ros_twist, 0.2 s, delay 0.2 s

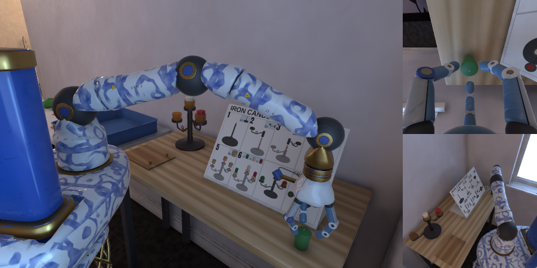R -26 -640 66, 1 0 -100, 43 -90 1, 46, tips 0 -31 146, 26 15 147, -27 16 146. Base. Camera -545 -432 511, 92 10 -37, 11 -99 1

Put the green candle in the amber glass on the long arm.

twist: {linear: {x: 0.003, y: -0.004, z: -0.027}, angular: {x: 0.00, y: 0.00, z: 0.00}}
gripper: {position: 0.032}
thumb: {thumb_x: 0.000, thumb_y: 0.013, thumb_z: 0.000}
index: {index_x: -0.015, index_y: -0.009, index_z: 0.000}
middle: {middle_x: 0.016, middle_y: -0.013, middle_z: 0.000}
cmd_vel: {linear: {x: 0.000, y: 0.000}, angular: {z: 0.00}}
